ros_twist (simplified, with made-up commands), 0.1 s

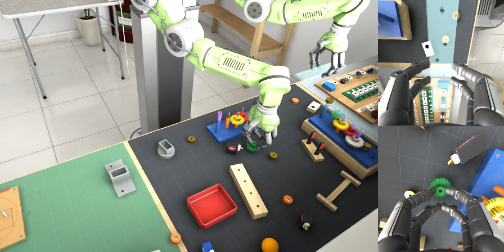R 530 24 31, -4 10 -99, -96 -28 1, 14, tips 19 -15 146, 18 14 146, -18 6 143, -18 -6 143. L 427 397 148, 0 -1 -100, -100 1 0, 38, tips 19 26 146, 18 -27 146, -18 -27 146, -18 26 145. Base. Camera 952 -525 688, -61 39 -69, 50 87 6

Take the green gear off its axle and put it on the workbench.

right_twist: {linear: {x: 0.002, y: 0.005, z: -0.012}, angular: {x: 0.00, y: 0.00, z: 0.00}}
right_gripper: {position: 0.012}
right_thumb: {thumb_x: 0.000, thumb_y: -0.042, thumb_z: 0.011}
right_index: {index_x: 0.000, index_y: 0.050, index_z: 0.010}
right_middle: {middle_x: 0.000, middle_y: 0.031, middle_z: 0.011}
right_ring: {ring_x: 0.000, ring_y: -0.031, ring_z: 0.011}
left_twist: {linear: {x: -0.004, y: 0.000, z: 0.002}, angular: {x: 0.00, y: 0.00, z: 0.00}}
left_gripper: {position: 0.023}
left_thumb: {thumb_x: 0.000, thumb_y: 0.000, thumb_z: 0.000}
left_index: {index_x: 0.000, index_y: 0.000, index_z: 0.000}
left_middle: {middle_x: 0.000, middle_y: 0.000, middle_z: 0.000}
left_ring: {ring_x: 0.000, ring_y: 0.000, ring_z: 0.000}
cmd_vel: {linear: {x: 0.000, y: 0.000}, angular: {z: 0.00}}
